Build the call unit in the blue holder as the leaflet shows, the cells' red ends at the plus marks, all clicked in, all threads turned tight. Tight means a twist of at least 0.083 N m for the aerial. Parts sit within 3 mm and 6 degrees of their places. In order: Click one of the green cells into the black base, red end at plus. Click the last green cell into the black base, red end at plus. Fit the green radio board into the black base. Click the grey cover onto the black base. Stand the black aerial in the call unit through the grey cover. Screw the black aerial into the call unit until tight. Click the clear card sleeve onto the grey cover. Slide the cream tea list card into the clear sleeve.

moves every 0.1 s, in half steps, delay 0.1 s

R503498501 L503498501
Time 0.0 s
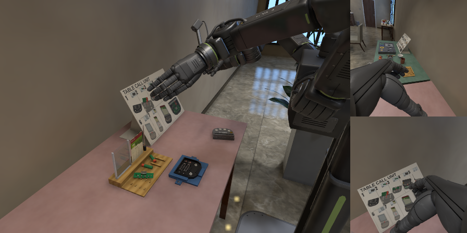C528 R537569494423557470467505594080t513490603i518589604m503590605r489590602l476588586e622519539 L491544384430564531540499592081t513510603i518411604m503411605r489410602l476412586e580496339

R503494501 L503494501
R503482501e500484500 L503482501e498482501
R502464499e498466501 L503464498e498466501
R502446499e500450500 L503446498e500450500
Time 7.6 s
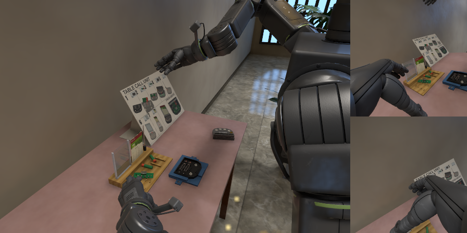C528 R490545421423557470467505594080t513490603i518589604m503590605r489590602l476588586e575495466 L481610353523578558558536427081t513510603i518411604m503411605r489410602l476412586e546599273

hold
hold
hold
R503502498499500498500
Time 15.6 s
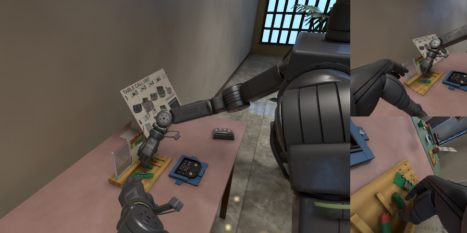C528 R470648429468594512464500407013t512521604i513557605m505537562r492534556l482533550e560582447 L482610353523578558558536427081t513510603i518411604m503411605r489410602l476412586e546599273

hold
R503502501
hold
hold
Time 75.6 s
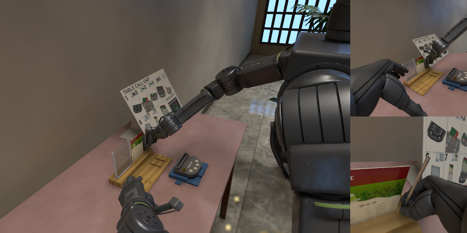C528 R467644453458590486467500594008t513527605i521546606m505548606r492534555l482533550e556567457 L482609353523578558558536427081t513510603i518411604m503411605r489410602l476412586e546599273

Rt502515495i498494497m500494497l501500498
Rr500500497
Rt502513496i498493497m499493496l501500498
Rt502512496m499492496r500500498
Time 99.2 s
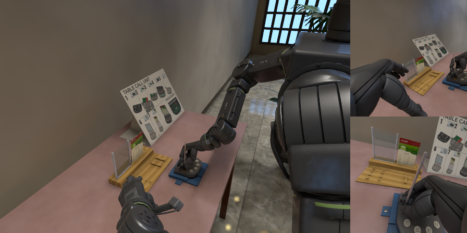C528 R510639416469590469430500571006t513531604i520548605m506550605r492536547l482535543e575564469 L482609353523578558558536427081t513510603i518411604m503411605r489410602l476412586e546599273

R501500497t500504499i500498499m500498499
Rt500499500i500501500m500501500
Rt500499500
Rt500498500i499502500m500502500
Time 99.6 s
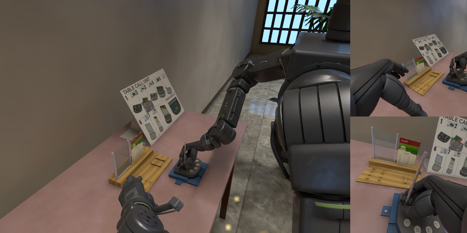C528 R510639416469590469430500571008t513529604i521550605m506551605r492536547l482535543e575564469 L482609353523578558558536427081t513510603i518411604m503411605r489410602l476412586e546599273

Rt500498500i500502500m500503500
Rt500496500i500504500m500504500
Rt500497500i500503500
Rr500499501l500499502
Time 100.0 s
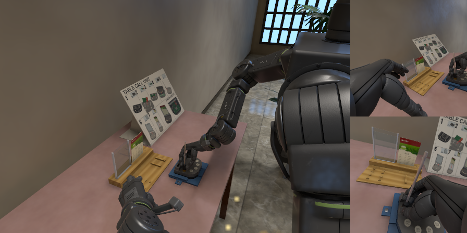C528 R510639416469590469430501571014t513526604i520553605m506554605r492536547l482535543e575564469 L482609353523578558558536427081t513510603i518411604m503411605r489410602l476412586e546599273

Rt500499500r500498505l501498503
Rm499499500r500499504l500498505
R500498500r500499503l500499503
R501496502500494500500r500500502
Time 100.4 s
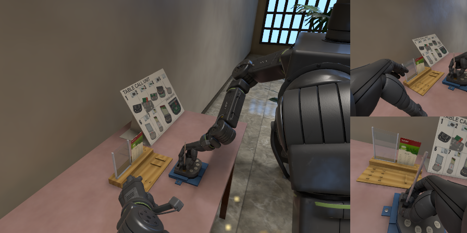C528 R510639416469590469430501571016t513525604i520554605m506555605r492534551l482533547e575564469 L482609353523579558558536427081t513510603i518411604m503411605r489410602l476412586e546599273

R499494503500470500500l500500501
R500494504500442500500r500500502e514454524
R499496505500422500500l501500501
R499498505500412500500r500500502l501500501
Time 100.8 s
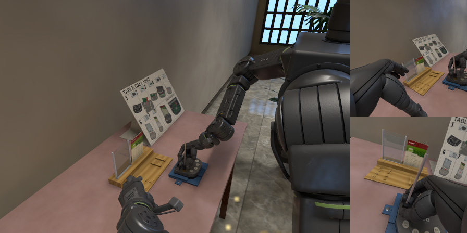C528 R510638416476590464417500556016t513525604i520554605m505554605r492534553l482533548e576561471 L482609353523578558558536427081t513510603i518411604m503411605r489410602l476412586e546599273

R498498504500408500500l500500501e483436514
R497498502500408500500r500500502l500500502
R497496502500406500500
R497498502500408500500
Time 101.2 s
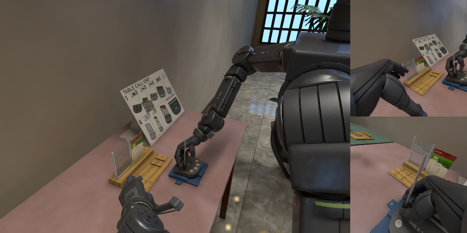C528 R510638416497590457400500508016t513525604i520554605m505554605r492534555l482533550e575551474 L482609353523579558558536427081t513510603i518411604m503411605r489410602l476412586e546599273

R497498502500408500500
R496498500500408500500
R496498500500408500500e436492468
R496498498499408498500e437508462
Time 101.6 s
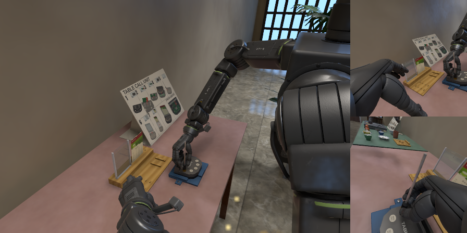C528 R509638417519590461410500457016t513525604i520554605m505554605r492534555l482533550e565545471 L482609353523579558558536427081t513510603i518411604m503411605r489410602l476412586e546599273

R497498495499408498500e445526460
R498498497501408497500e446534455
R500498496502408499500
R500498496502408499500
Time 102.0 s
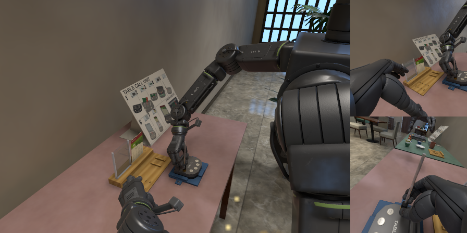C528 R509638417536590475444500417016t513525604i520554605m505554605r492534555l482533550e556548465 L482609353523579558558536427081t513510603i518411604m503411605r489410602l476412586e546599273

R501500495500408500500
R501502493500414500500
R501500495500438500500
hold
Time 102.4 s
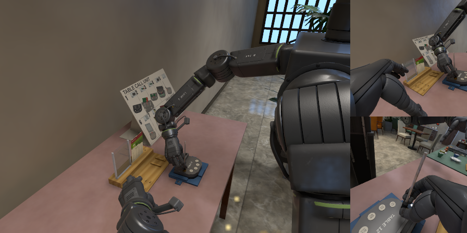C528 R509638417543590496492500400016t513525604i520554605m505554605r492534555l482533550e545552454 L482609353523579558558536427081t513510603i518411604m503411605r489410602l476412586e547599273

hold
hold
hold
hold
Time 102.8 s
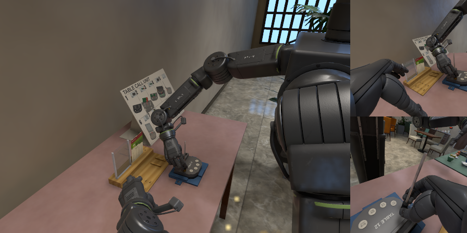C528 R509638417544590501501500400016t513525604i520554605m505554605r492534555l482533550e542553451 L482609353523578558558536427081t513510603i518411604m503411605r489410602l476412586e547599273

Rt500504500i500494500m500495500
hold
Rt500504500i500494500m500495500
Rt500504500i500493500m500495500
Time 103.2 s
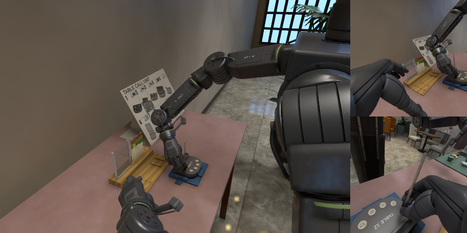C528 R509638417544590501501500400009t513528604i520550606m505550606r492534555l482533550e542553451 L482609353523578558558536427081t513510603i518411604m503411605r489410602l476412586e547599273

Rt500501500i499498499m500499499
Rt501506498i499496498m500497498l500500499
Rt501512496i498494497m500494497r500500497l500500498
Rt502514495i498493497m500493497l501500498
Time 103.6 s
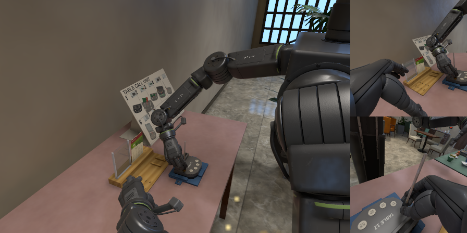C528 R509638417544590501501500400007t513529604i520548606m505549605r492534555l482533550e542553451 L482609352523578558558536427081t513510603i518411604m503411605r489410602l476412586e547599273

Rl501500498
Rt501513495i498492497m499492496r500500498l501501498
Rr500500498
Rr500500498l500500498
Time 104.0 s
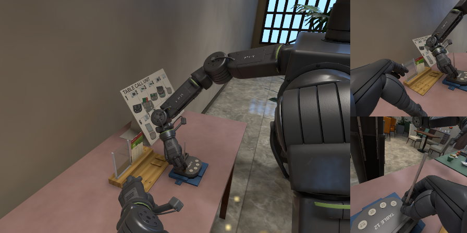C528 R509638417544590501501500400006t513530604i520548605m505549605r492534552l483533547e542553451 L482609353523578558558536427081t513510603i518411604m503411605r489410602l476412586e547599273

hold
Rm500492497r500500498l500500498
R501500502500514500500
R502502503500542500500
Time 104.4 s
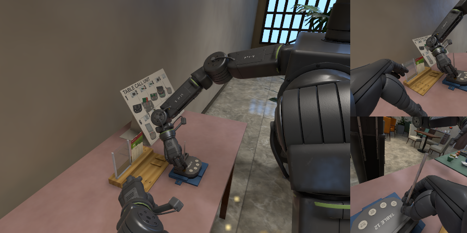C528 R509638417544590500501500400006t512530604i520548605m505549605r492534550l482533545e542553451 L482609353523578558558536427081t513510603i518411604m503411605r489410602l476412586e547599273

R503502505500570500500r500501498l500501498e560502560
R504502507500586500500
R507502508500592500500
R506500506500592500500
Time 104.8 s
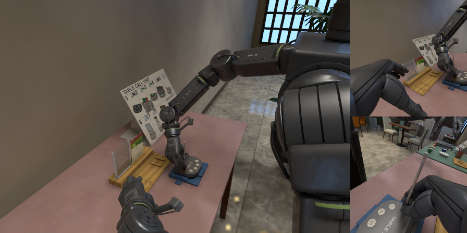C528 R509639417541590485464500407005t512530604i520547605m505549605r492535548l482534543e549552458 L482609353523578558558536427081t513510603i518411604m503411605r489410602l476412586e546599273

R507500505500592500500r499501499
R507500505500594500500
R509500504500594500500
R509502504498594501500
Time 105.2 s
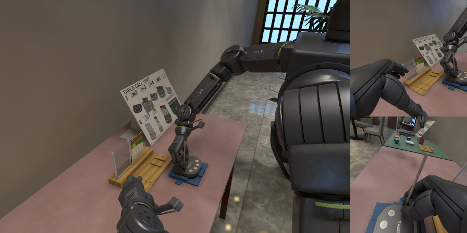C528 R509639417528590467422501437005t512530604i520547605m505549605r491536547l482535543e561550468 L482609353523578558558536427081t513510603i518411604m503411605r489410602l476412586e546599273

R508502502498592501500
R510500501498592501500
R509500500500592500500e524504509
R511500499499594498500e534528508
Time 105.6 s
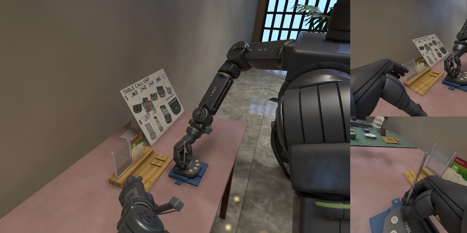C528 R509639417506590457401499485005t512530604i520547605m505549605r491536547l482535543e569546472 L482609353523578558558536427081t513510603i518411604m503411605r489410602l476412586e546599273

R511502499499594498500e546556504
R511502499501592497500e541568495
R511502499502592499500e524572486
R510502497502592499500e504572475
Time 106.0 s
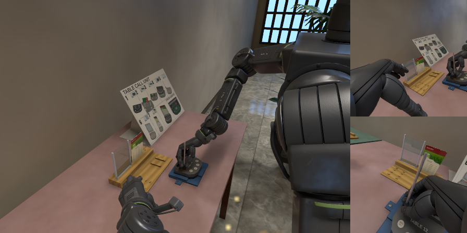C528 R510639417484590459407500537005t512530604i520547605m505549605r491536547l482535543e575553473 L482609353523579558558536427081t513510603i518411604m503411605r489410602l476412586e546599273

R510502497500576500500e492558474
R507502496500548500500
hold
hold
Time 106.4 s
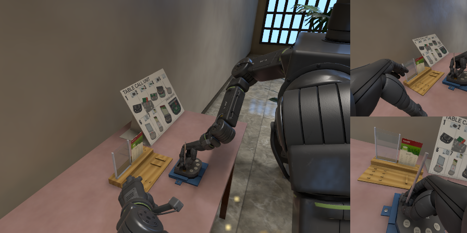C528 R510639416470590469428500570005t512530604i520547605m505549605r491536547l482535543e575562470 L482609352523578558558536427081t513510603i518411604m503411605r489410602l476412586e546599273

hold
hold
Rt502510497i499495498m500494497
R503500501t501503499i500498499m500498499
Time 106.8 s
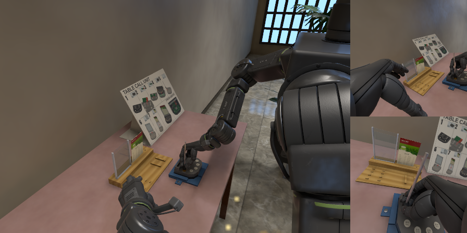C528 R510639416469590470430500571005t512530604i520547605m505549605r491536547l482535543e574563469 L482609353523578558558536427081t513510603i518411604m503411605r489410602l476412586e546599273

Rt500499500i500501500m500501500
R502500499t500498500m500501500
Rt500498500i499502500m500502500
Rt500498500i499502500m500502500
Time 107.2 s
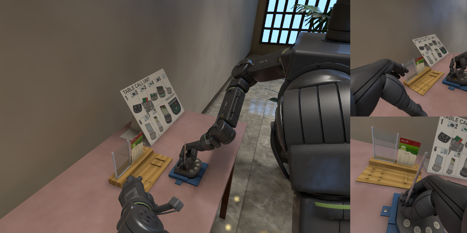C528 R510639417469590469429500571009t512528604i520550606m505550605r491536547l482535543e575563469 L482609353523578558558536427081t513510603i518411604m503411605r489410602l476412586e546599273

Rt500497500i500503500m500503500
R502498499t500499500
Ri500502500m500502500r500500501l500500501
Rt500499500i500502500r500500503l500500502
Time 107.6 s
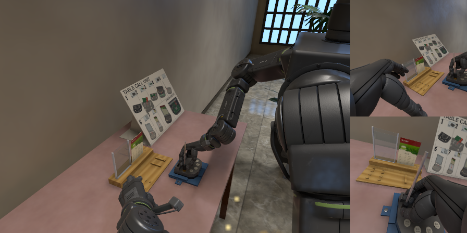C528 R510639416469590469429500571014t512526604i520552606m505553605r491536547l482535543e575563469 L482609353523578558558536427081t513510603i518411604m503411605r489410602l476412586e546599273

Rr500499503l500499502
Rt500499501r500498506l501498505
R500496500500496500500r500500503
R501496502500472500500r500500503l500500503
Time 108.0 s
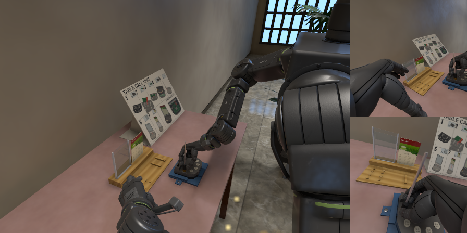C528 R510639416469590469429500571016t512525604i520554606m505554605r491534552l482533547e575563469 L482609353523579558558536427081t513510603i518411604m503411605r489410602l476412586e546599273

R499496503500442500500r500500502l500500502e513456523
R498496504500420500500r500500502
R496496505498412501500
R496496505498408501500r500500501e487440514
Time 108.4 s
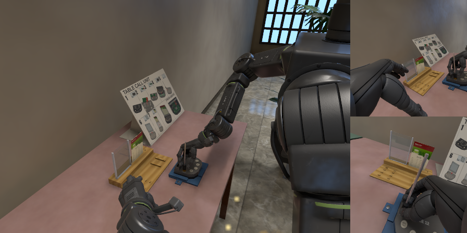C528 R510638416481590461411500546016t512525605i520554606m505554605r492534554l482533549e576558472 L482609353523578558558536427081t513510603i518411604m503411605r489410602l476412586e546599273

R498498504498408501500
R497498502500406500500
R497498502500408500500
R496496500500408500500
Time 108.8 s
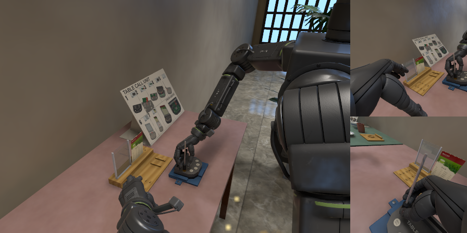C528 R510638417502590456400500495016t512525605i520554606m505554605r492534555l482533550e573549474 L482609353523579558558536427081t513510603i518411604m503411605r489410602l476412586e546599273

R496498500500408500500
R497498499502408499500
R496498498502408499500e441508465
R497498495502408499500
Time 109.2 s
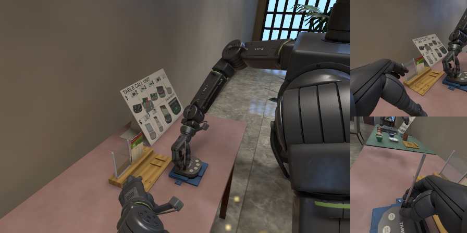C528 R509638417524590464416500445016t512525605i520554606m505554605r492534555l482533550e563545470 L482609353523579558558536427081t513510603i518411604m503411605r489410602l476412586e546599273

R497498495499408498500e446536455
R500498496499408498500
R500498496501408497500
R500500496502408499500
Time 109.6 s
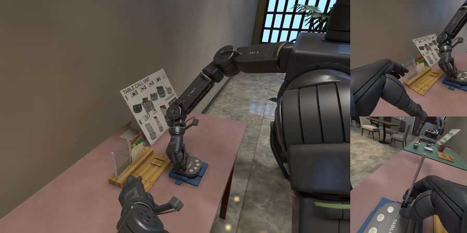C528 R509638417539590481456500410016t512525605i520554606m505554605r492534555l482533550e553549463 L482609353523579558558536427081t513510603i518411604m503411605r489410602l476412586e546599273

R501502493500414500500
R501500495500438500500
hold
hold
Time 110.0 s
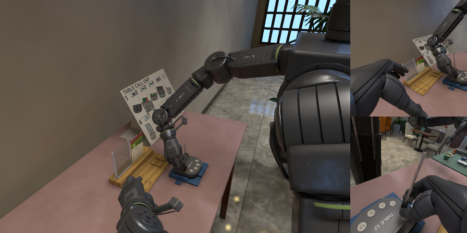C528 R509638417544590499499500400016t512525605i520554606m505554605r492534555l482533550e543553452 L482610352523578558558536427081t513510603i518411604m503411605r489410602l476412586e546599273

hold
hold
hold
Rt500506500i500494500m500494500
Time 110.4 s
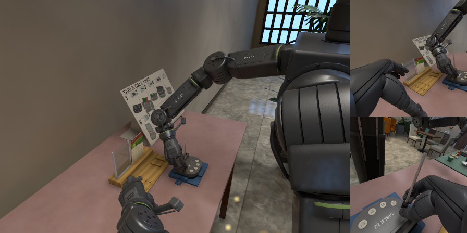C528 R509638417544590501501500400016t512525605i520554606m505554605r492534555l482533550e542553451 L482609353523578558558536427081t513510603i518411604m503411605r489410602l476412586e546599273

hold
Rt500506500i500494500
Rt500504499i500498499m500499499
Rt501507497i499496498m500497498
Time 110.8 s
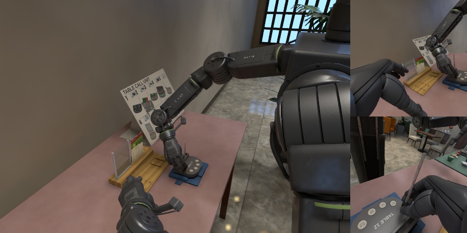C528 R509638417544590501501500400008t512529605i520550606m506550606r492534555l482533550e542553451 L482609353523578558558536427081t513510603i518411604m503411605r489410602l476412586e546599273

Rt502512495i499493497m499494497r500500498l500501498
Rt502516494i498491497m499492496l501500498
Rt502515495m499492497r500500498
Rr500500498l501501498
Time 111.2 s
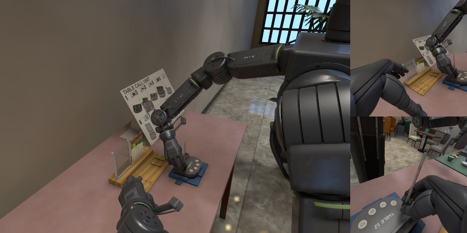C528 R509639417544590501501500400006t512531604i520549605m505550605r492534553l482533548e542553451 L482609353523578558558536427081t513510603i518411604m503411605r489410602l476412586e546599273

Rr500500498l501500498
Rr500500498
Rr500500498l500500498
hold
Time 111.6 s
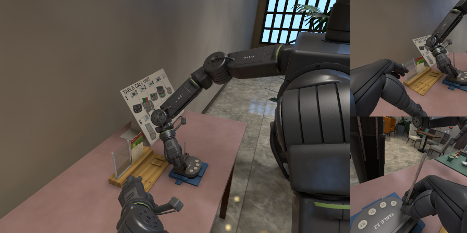C528 R509638417544590501501500400006t512531604i520549605m505549605r492534551l483533546e542553451 L482609353523578558558536427081t513510603i518411604m503411605r489410602l476412586e546599273

Rr500500498l500500498
R503500501500514500500
R502502503500542500500r500501498l500501498
R503502505500570500500
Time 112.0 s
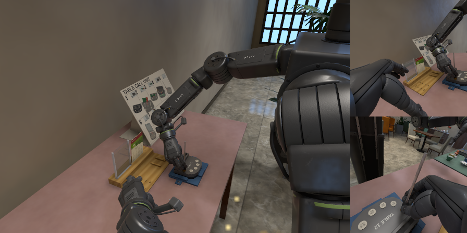C528 R509639417544590499497500400006t512530604i519549605m505549605r492534549l482533544e542553451 L482609353523578558558536427081t513510603i518411604m503411605r489410602l476412586e546599273

R504502507500586500500
R506502506500592500500
R507502505500592500500r500501499l500501500
R507500505500592500500
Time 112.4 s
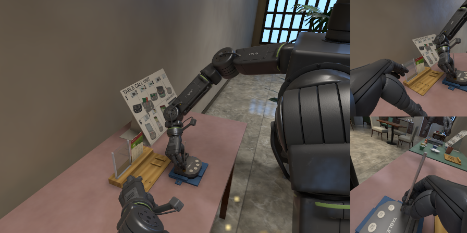C528 R509639417539590480453500412006t512530604i520549605m505549605r492535548l482534543e551551461 L482609353523578558558536427081t513510603i518411604m503411605r489410602l476412586e546599273

R507500505500592500500
R509502504500594500500
R508502502500594500500
R510502501500594500500
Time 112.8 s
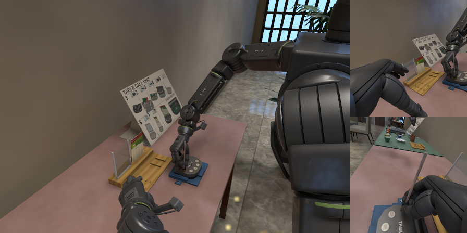C528 R509639417523590463415500448006t512531604i520549605m505549605r492536547l482535543e563548469 L482609353523578558558536427081t513510603i518411604m503411605r489410602l476412586e546599273

R510502501500594500500
R509500500498592501500
R509500500498592501500e539534508
R511500499500592500500e546554504
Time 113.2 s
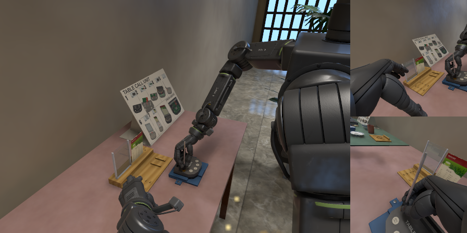C528 R509639417501590456400500498006t512531604i520549605m505549605r492536547l482535543e570546473 L482609353523578558558536427081t513510603i518411604m503411605r489410602l476412586e546599273

R510502497499592498500
R510502497501592497500
R510502497500594500500
R509502495500578500500e491560473
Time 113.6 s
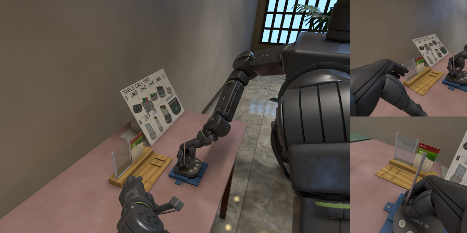C528 R510639417479590461412500548006t512530604i520549605m505549605r492536547l482535543e576556473 L482609353523579558558536427081t513510603i518411604m503411605r489410602l476412586e546599273

R507502496500550500500
hold
hold
hold
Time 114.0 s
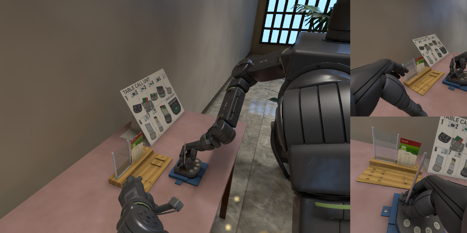C528 R510639416469590469429500571006t512531604i520549605m505549605r492536547l482535543e575563469 L482609353523578558558536427081t513510603i518411604m503411605r489410602l476412586e546599273

hold
Rt501511496i499494498m500494497
Rt500504499i500498499m500498499
R502500499t500499500i500501500m500501500
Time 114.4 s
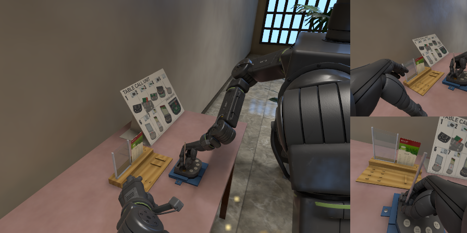C528 R510639416469590469430500571006t512530604i520549605m505549605r492536547l482535543e575563469 L482609353523578558558536427081t513510603i518411604m503411605r489410602l476412586e546599273

Rt500499500i500501500
Rt500498500i499502500m500502500
Rt500498500i499502500m500503500
Rt500496500i500504500m500505500
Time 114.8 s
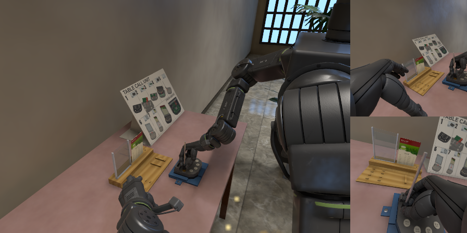C528 R510639416469590469430500571010t511528605i520551606m505551605r492536547l482535543e575563469 L482609353523578558558536427081t513510603i518411604m503411605r489410602l476412586e546599273

Ri500503500m500503500
Rt501497500r500499503l500500502
Rl500498504
Rr500497504l500499503
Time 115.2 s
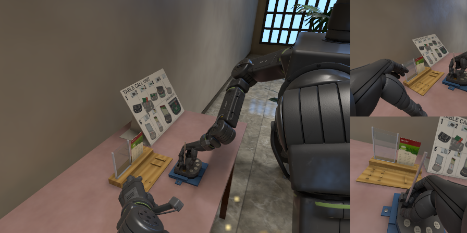C528 R510639416469590469430500571017t512525605i519554606m505554605r492535548l482535544e575563469 L482609353523578558558536427081t513510603i518411604m503411605r489410602l476412586e546599273

Rr500499504l501498504
R503496501500496500500r500499504l500500502
R501496502500470500500
R499496503500442500500l500500501
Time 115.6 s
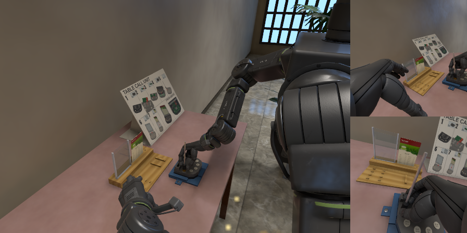C528 R510639416470590469429500570017t512524604i519554606m505554605r492534553l482533548e575563469 L482609353523578558558536427081t513510603i518411604m503411605r489410602l476412586e546599273

R496496505500420500500r500500502l501499502e510442526
R496496505500412500500
R496496505500408500500e483436514
R497496502500408500500
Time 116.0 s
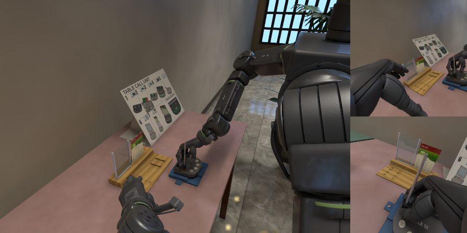C528 R510638416486590459406500534017t512524604i519554606m505554605r492533555l482533550e576556473 L482609353523579558558536427081t513510603i518411604m503411605r489410602l476412586e546599273

R497496502500406500500
R497498502500408500500
R496498500500408500500
R496498500500408500500e439484475
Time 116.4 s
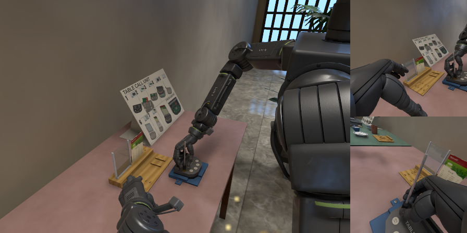C528 R510638417508590457402500482017t512524604i519554606m505554605r492533556l482533550e570547473 L482609353523579558558536427081t513510603i518411604m503411605r489410602l476412586e546599273

R495498499500408500500
R496498498499408498500
R498498497499408498500e442522459
R498496497499408498500e444532454
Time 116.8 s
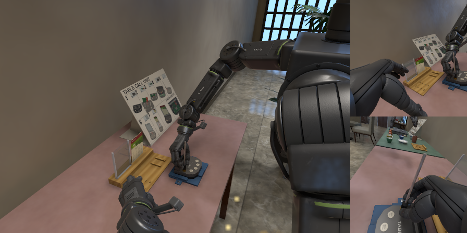C528 R509638417528590467424500435017t512524604i519554606m505554605r492533556l482533550e560545468 L482609353523579558558536427081t513510603i518411604m503411605r489410602l476412586e546599273

R500498496502408499500
R500498496502408499500
R501500493502408499500
R501502493500414500500
